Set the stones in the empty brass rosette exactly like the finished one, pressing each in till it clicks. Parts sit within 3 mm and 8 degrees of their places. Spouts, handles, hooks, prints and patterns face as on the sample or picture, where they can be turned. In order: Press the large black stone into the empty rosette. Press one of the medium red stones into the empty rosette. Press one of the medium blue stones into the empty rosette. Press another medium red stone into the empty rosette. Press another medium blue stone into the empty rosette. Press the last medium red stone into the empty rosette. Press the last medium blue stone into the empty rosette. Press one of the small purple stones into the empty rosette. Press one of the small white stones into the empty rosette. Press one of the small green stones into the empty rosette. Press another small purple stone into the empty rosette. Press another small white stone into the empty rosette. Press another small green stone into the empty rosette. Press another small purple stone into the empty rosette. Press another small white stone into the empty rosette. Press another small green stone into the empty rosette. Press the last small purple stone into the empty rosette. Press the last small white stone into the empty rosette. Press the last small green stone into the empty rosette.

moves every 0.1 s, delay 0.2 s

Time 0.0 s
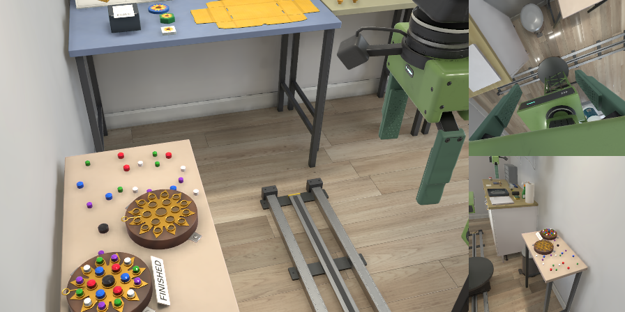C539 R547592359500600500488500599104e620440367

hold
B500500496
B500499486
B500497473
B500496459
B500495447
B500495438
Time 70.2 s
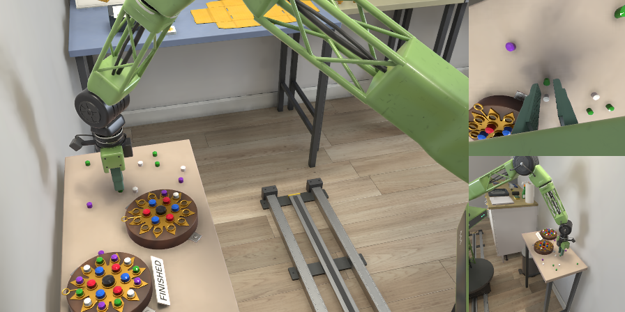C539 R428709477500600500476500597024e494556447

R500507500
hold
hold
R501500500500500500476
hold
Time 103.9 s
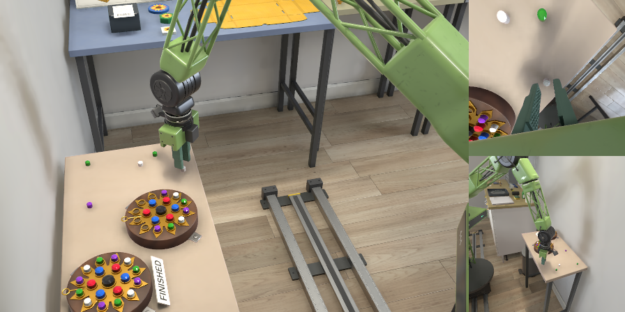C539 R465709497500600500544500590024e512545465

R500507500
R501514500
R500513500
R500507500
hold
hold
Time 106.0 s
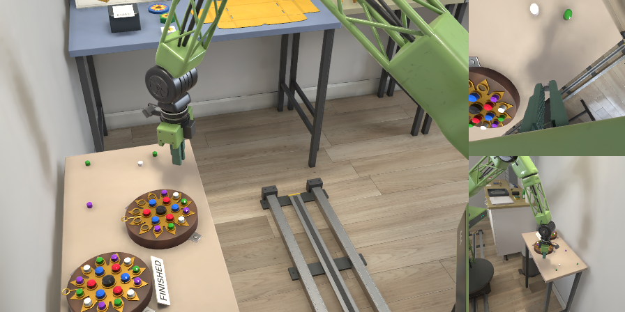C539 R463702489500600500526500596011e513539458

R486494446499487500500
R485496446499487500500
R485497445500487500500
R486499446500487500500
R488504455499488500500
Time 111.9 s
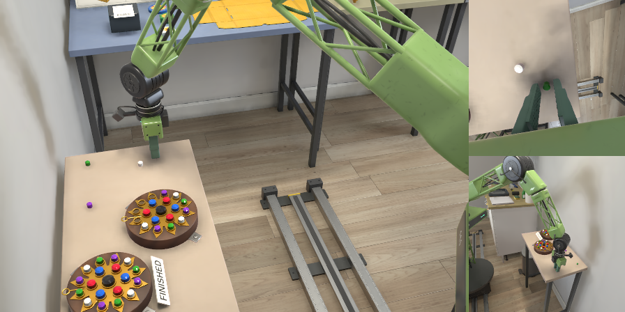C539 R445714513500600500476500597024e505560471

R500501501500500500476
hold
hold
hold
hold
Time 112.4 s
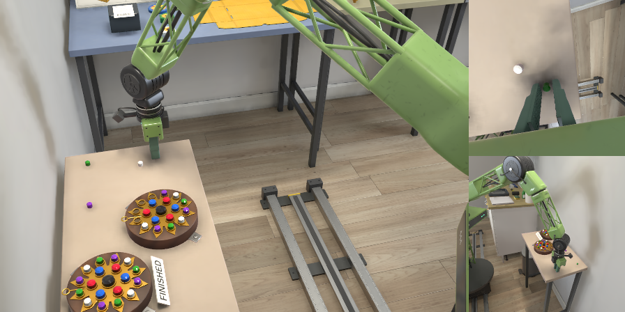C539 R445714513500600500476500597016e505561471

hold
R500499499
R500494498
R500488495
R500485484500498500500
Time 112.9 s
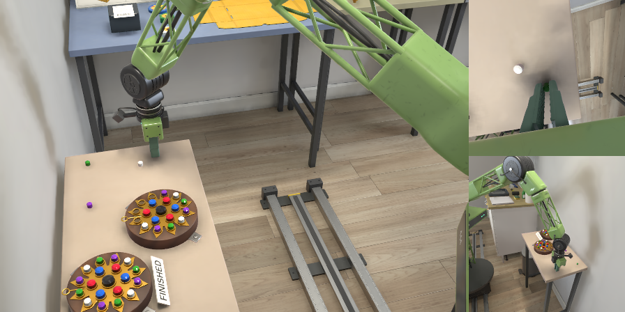C539 R445714513500600500476500597011e505561471

R500485471500496500500
R500487460500494500500
R500487454500493500500
R500488450500492499500
R499489450500492499500
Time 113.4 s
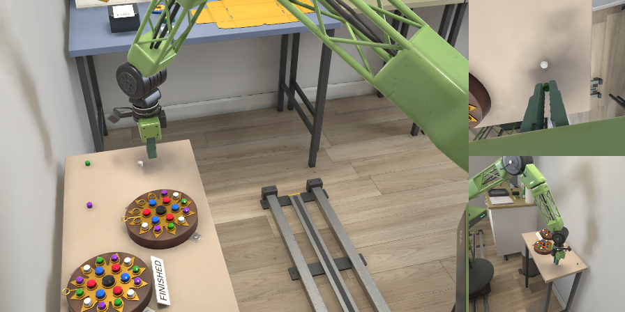C539 R445707501500600500471500596011e505552463

R500490451499492500500
R500490451499492500500
R500489450500492500500
R499491450500492500500
R500492450499492500500
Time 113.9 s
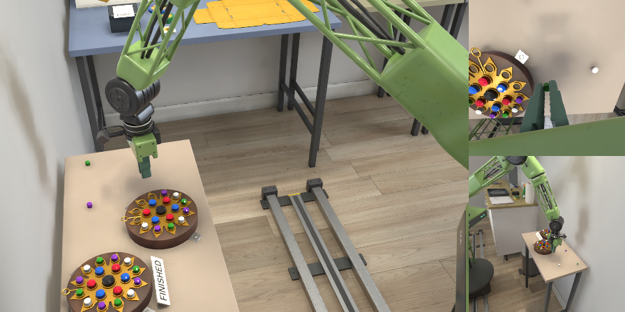C539 R445701475500600500457500590011e503542446

R500495452499492499500
R500500459500492500500
R500505468500492500500
R500508481499493500500
R499508492499495500500
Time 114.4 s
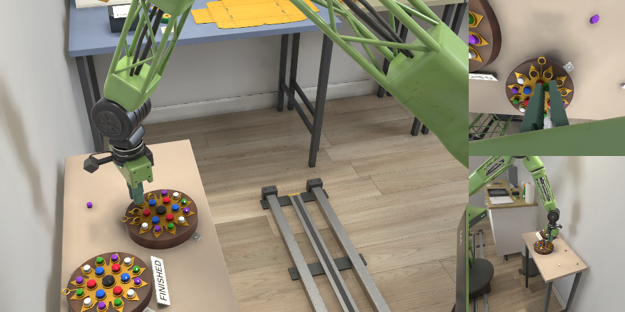C539 R445698449500600500444500583011e501536429

R500505498500497500500
hold
hold
hold
R499504500
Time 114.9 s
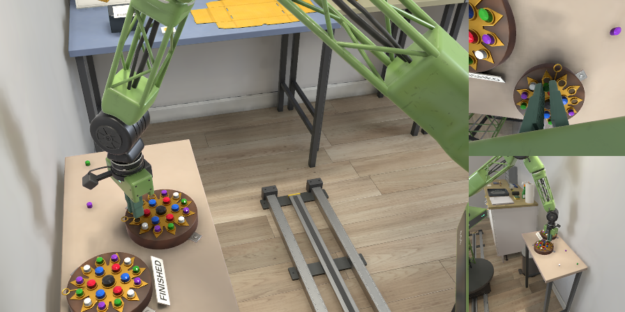C539 R445701444500600500437500578011e499537426

R500508500
R500510501
R500509501
R500507500
R500506499
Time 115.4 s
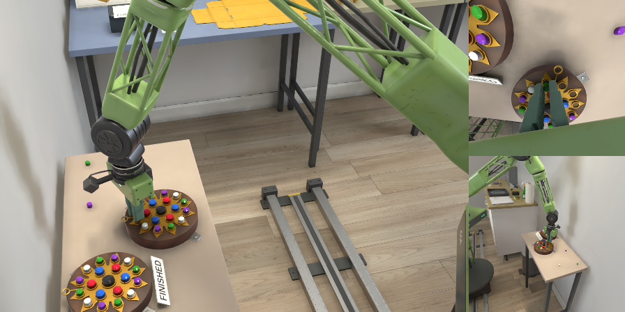C539 R445704444500600500437500578011e498539427

R500506500
R500507500
R500507500
R500507500
hold
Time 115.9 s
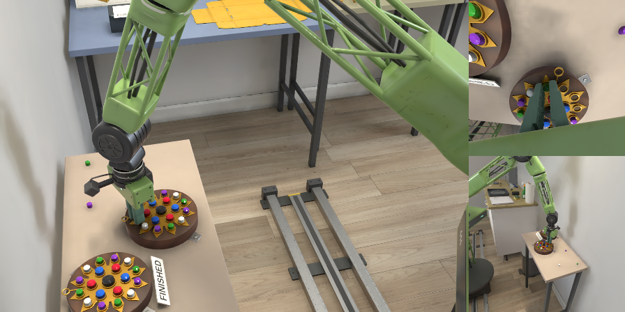C539 R445706444500600500437500578011e497541427

hold
R500504500
R500502500500500500510
R500501500500500500505
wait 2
R500499500
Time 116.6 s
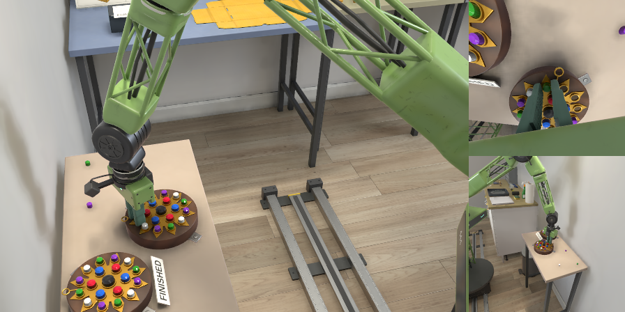C539 R445706444500600500437500578016e497541427

R500494500
R499489501500500500508
R494484504
R487483508500501500500
R476491514500504500500
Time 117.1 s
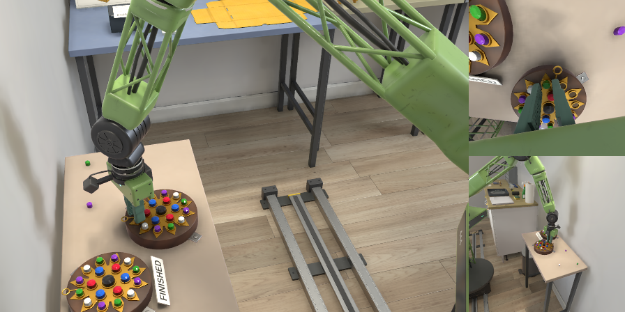C539 R444703445500600500437500578024e498539427

R467502519500509500500
R463511521500513500500
R464512522500515500500
R465513522500516500500
R465514521500516500500
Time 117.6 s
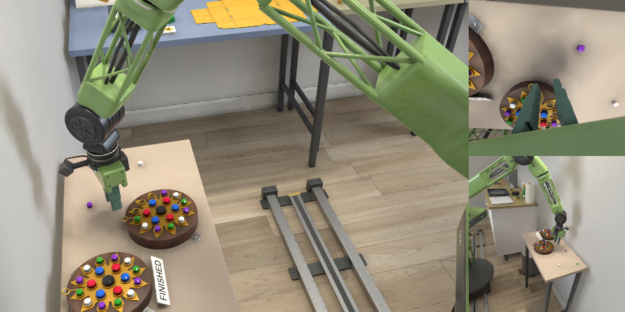C539 R429702453500600500449500586024e495544430

R470513518500516501500
R477510514500516501500
R485507509500514501500
R491505504501511500500
R496502502501506500500
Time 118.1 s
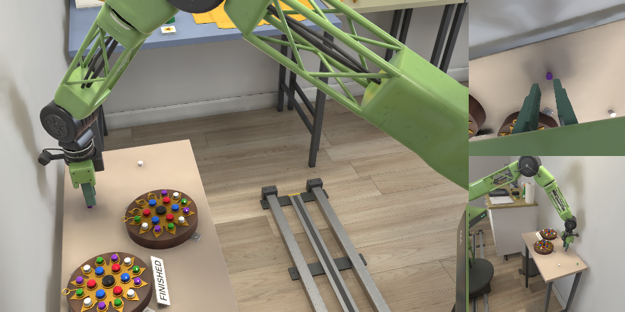C539 R414708463500600499477501597024e488559436

hold
hold
hold
R501508500
R501514500
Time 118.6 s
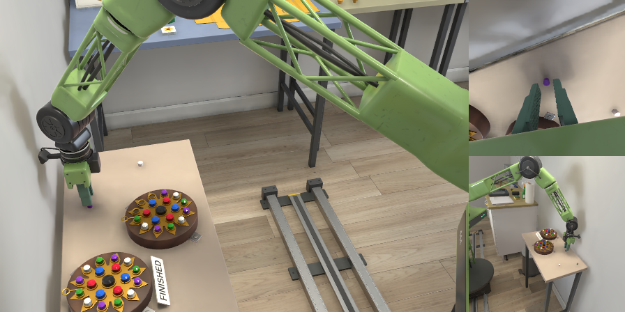C539 R412709464500600500484500599024e486561436

R500514500
R500507499
hold
R500500500
R500500501500500500476
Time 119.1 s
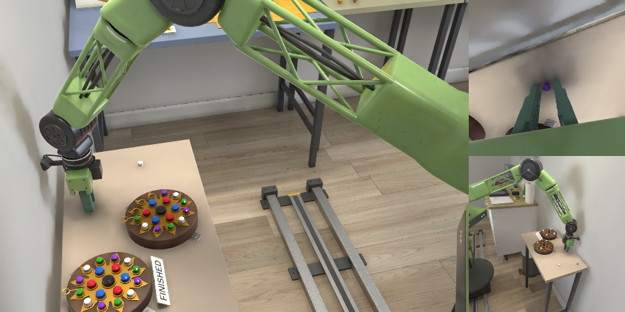C539 R413714464500600500484500599024e485564437

hold
hold
hold
hold
hold
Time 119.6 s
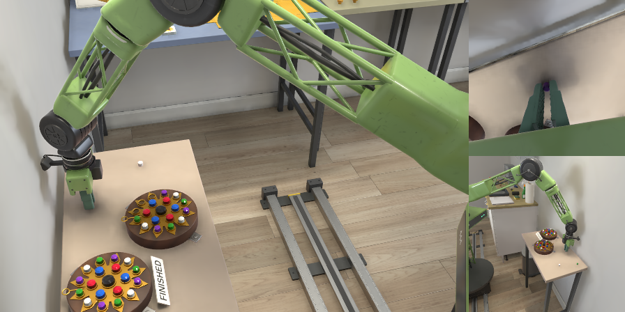C539 R413714464500600500484500599011e485564437

R500499499
R500494500
R501488499
R510483496
R520481492
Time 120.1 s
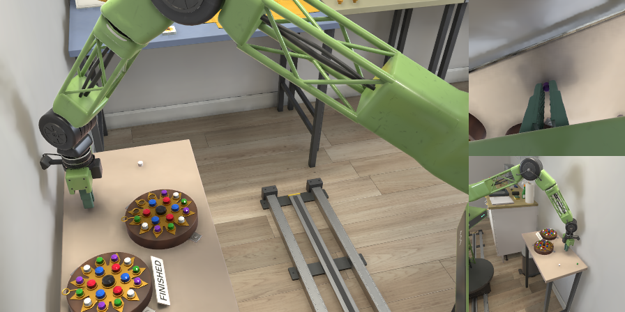C539 R413712464500600500484500599011e485564437

R531482488
R538486485
R542489483
R542490483
R536492485
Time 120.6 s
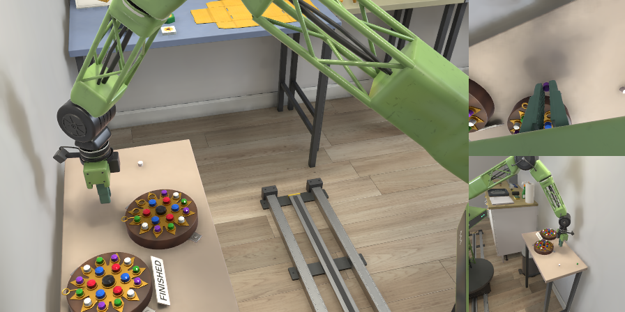C539 R427704458500600500484499599011e492550434

R528495489
R519498493
R511499496
R505501498
hold
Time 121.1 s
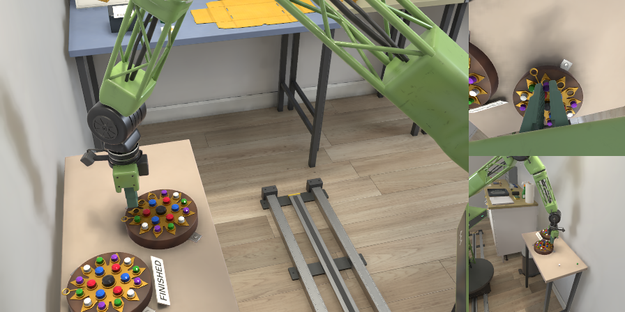C539 R442701452500600500484500599011e499539431

hold
hold
R499504500
R499508500
R500510500
R501509500
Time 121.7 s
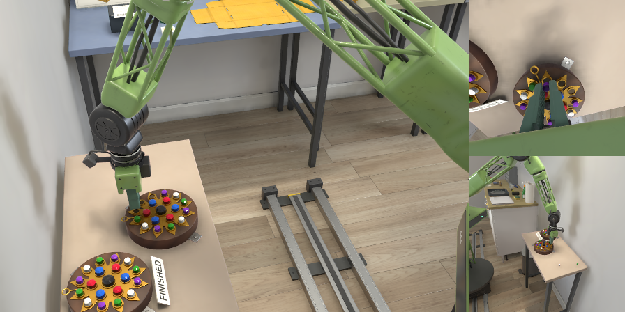C539 R443702451500600500484500599011e499539431

R500506500
R499505500
R500506500
R500508500
R500507500
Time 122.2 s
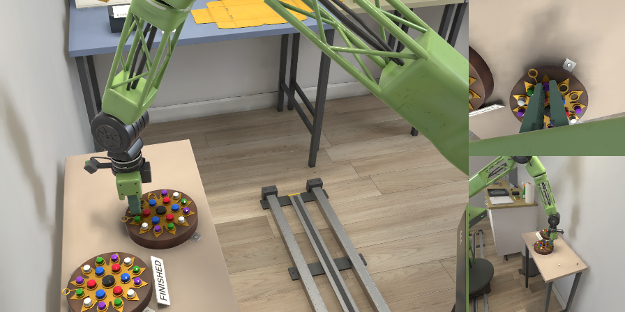C539 R443706451500600500484500599011e497542431

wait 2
R500504500
R499502500500500500510
R499502500500500500505
hold
R500501500
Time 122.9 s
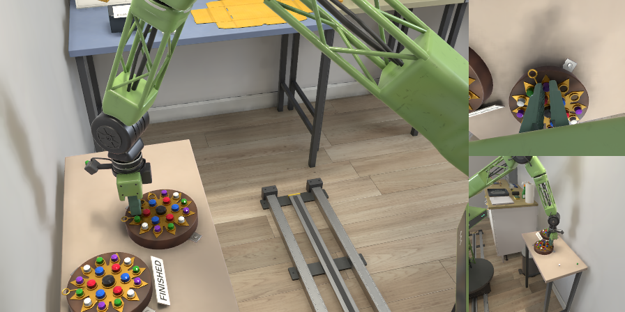C539 R443706451500600500484500599015e497542432

R500500500
R500495500
R500488501500501500508
R500480507500503500500
R498477516500506500500
R496484530500509500500
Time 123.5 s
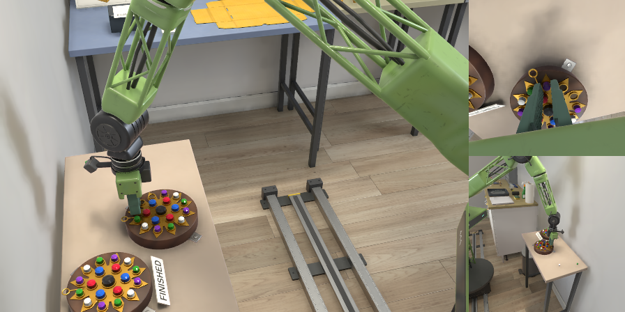C539 R443704451500600500485500599017e498541431

R495495541500510500500
R494505547500511500500
R495510547500511500500
R495513546500511500500
R495514546500511501500
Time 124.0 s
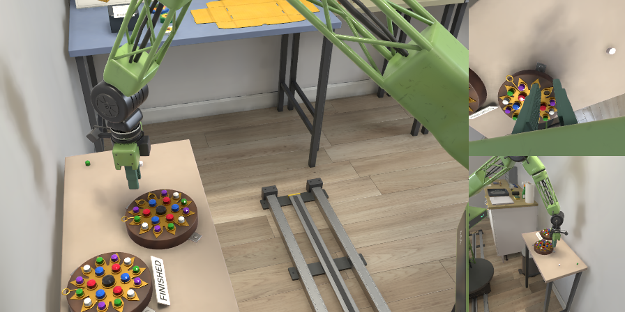C539 R441698466500600500498500600024e502541441

R494514546500511501500
R494514544500511500500
R496513538501511500500
R496511529501511500500
R498507519500510500500
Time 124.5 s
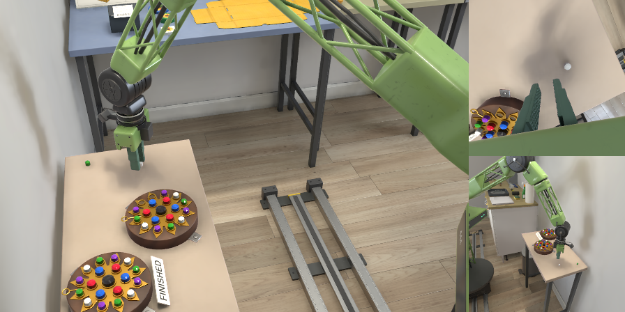C539 R438705493500600499521501598024e501552457

R498505511500508500500
hold
R500501501
hold
hold
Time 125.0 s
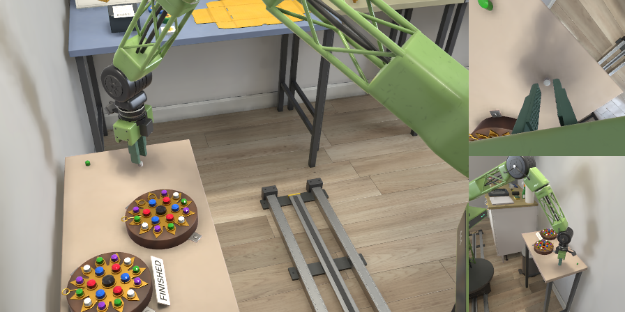C539 R437709502500600500536500593024e501558463

R500508500
R500514500
R500514500
R500506500
R500502500
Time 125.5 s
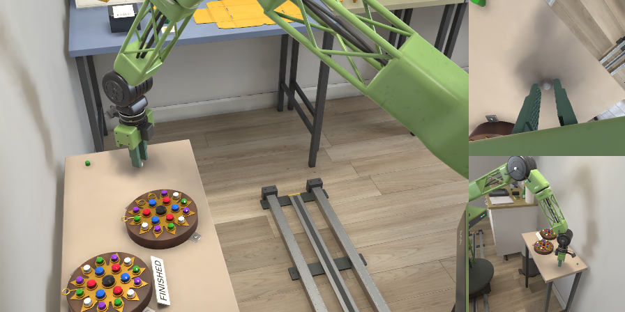C539 R437713502500600500536500593024e500560463

R500501500500500500476
hold
R500500500
hold
hold
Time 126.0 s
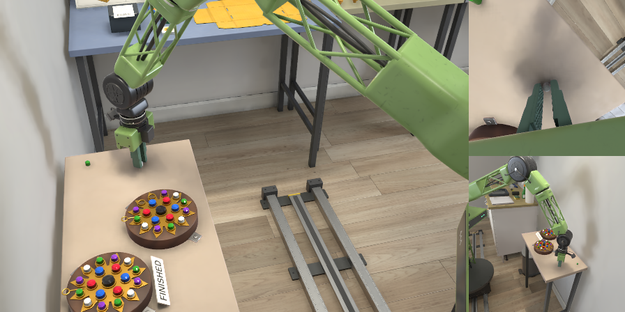C539 R437714502500600500536500593012e500561464

hold
R500500500
R500495499
R501489496
R503485486
R505484474
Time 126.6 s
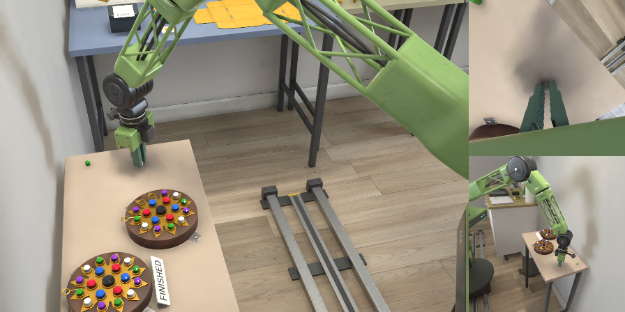C539 R437714502500600500536500593011e500561464

R506485463
R508486458
R509487455
R508488454
R508489454
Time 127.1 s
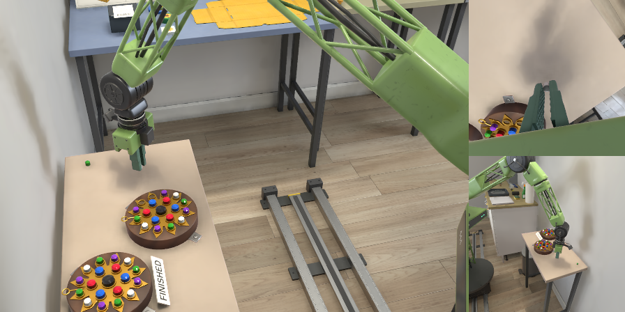C539 R439706490500600500536500593011e501550454

R508491456
R508494461
R506497470
R503501481
R502503490
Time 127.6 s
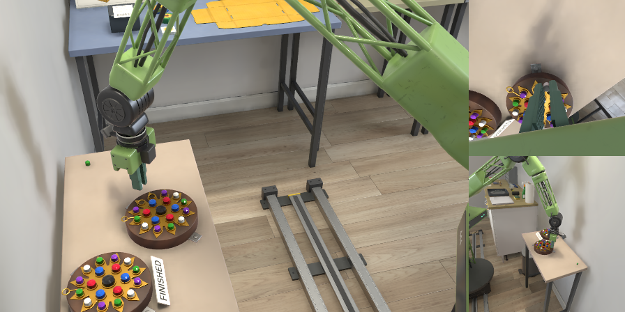C539 R444700464500600500536500593011e502540439

R501503496
R500501498
hold
hold
R500504500
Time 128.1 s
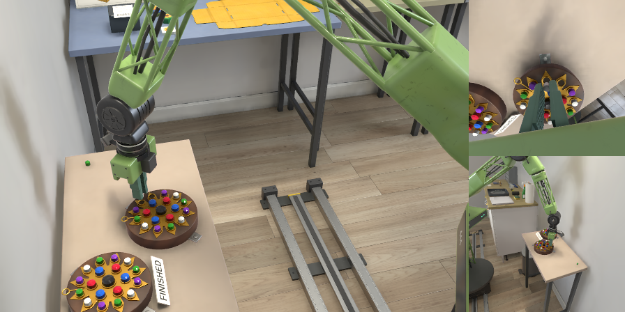C539 R445701458500600500536500593011e501539436

R500509500
R500511500
R500508500
R500506500
R500505500
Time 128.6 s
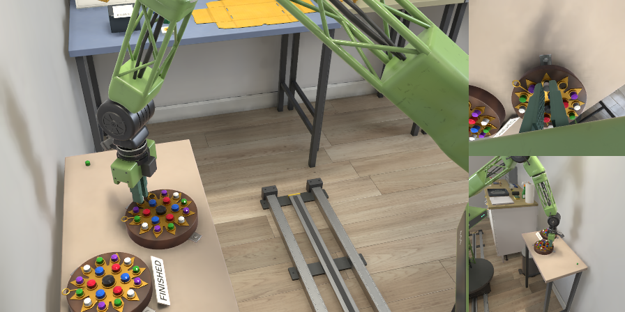C539 R445704458500600500536500593011e500541436

R500506500
R500507500
R500508500
hold
hold
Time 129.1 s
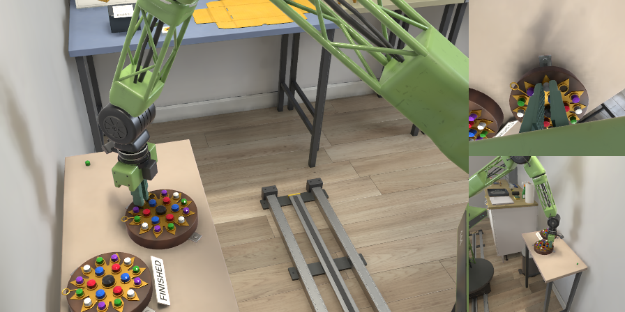C539 R445706458500600500536500593011e499543437

R500505500
R500502500500500500510
R500501500500500500505
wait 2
R500499500
R500493500500501500500
R498486501500501500508
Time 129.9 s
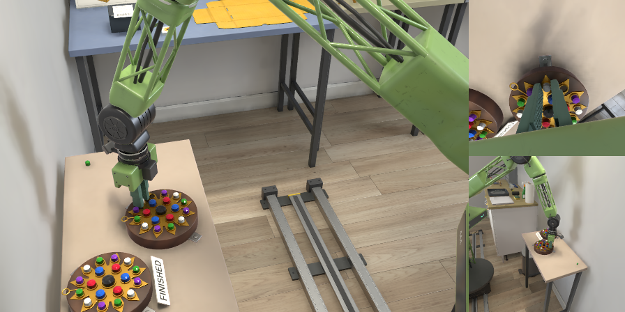C539 R445706458500600500536500593016e499543437

R491481509500501500500
R482483518500502500500
R473492529
R465500536500502500500
R461506540
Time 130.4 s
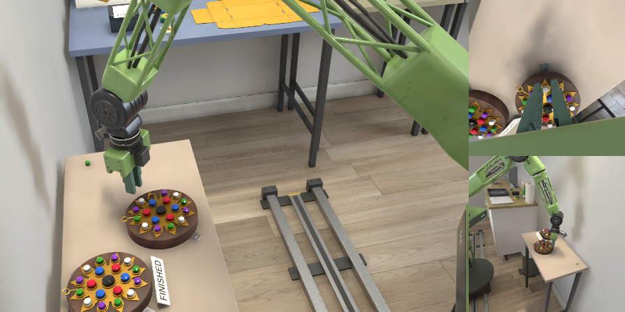C539 R440699464500600500538500593016e501540437

R461508540500501501500
R462509540500502501500
R462510540
R461511540501501500500
R462512538501502500500
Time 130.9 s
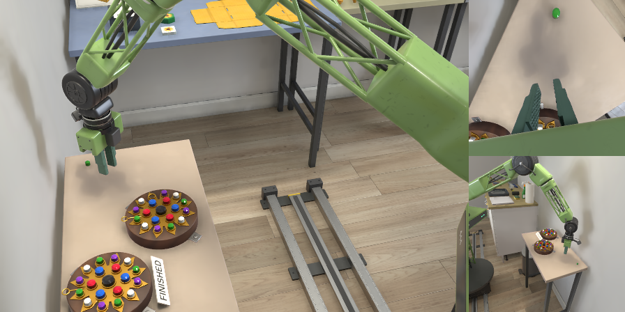C539 R420702485500600499541501591024e495555448

R468513533
R476512526500501501500
R485509516500501501500
R491507508501501501500
R496504503501501501500
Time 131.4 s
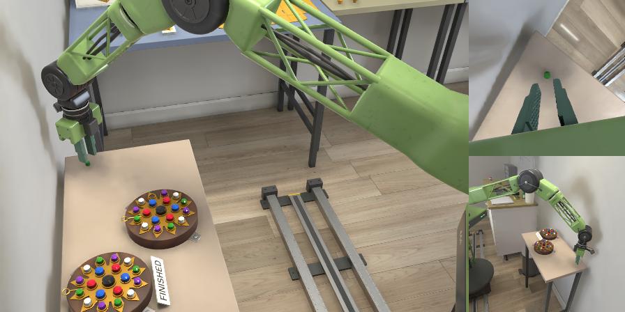C539 R403708502501600499543500590024e488577458

hold
hold
hold
hold
hold
R500507499
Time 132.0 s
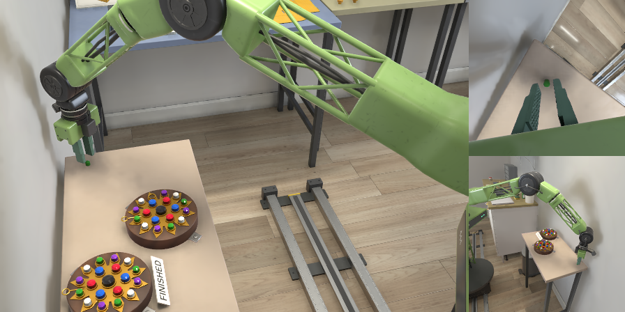C539 R402709503500600500544500590024e487581459

R500514499
R500514500
R500507500
R500502500
hold
R500500500500500500476
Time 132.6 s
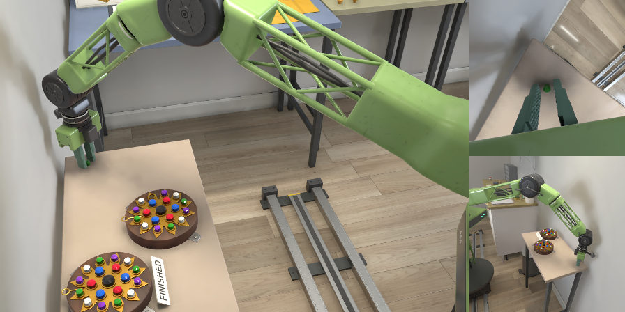C539 R402714503500600500544500590024e486584459

hold
hold
hold
hold
hold
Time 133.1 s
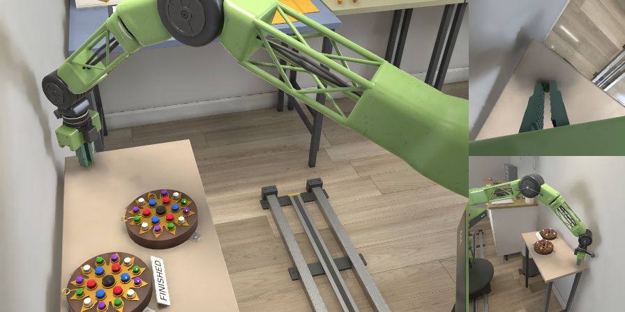C539 R402714503500600500544500590011e486584459

R500499500
R502494499500501500500
R505488497500503500500
R514484489500504500500
R524485480500504500500
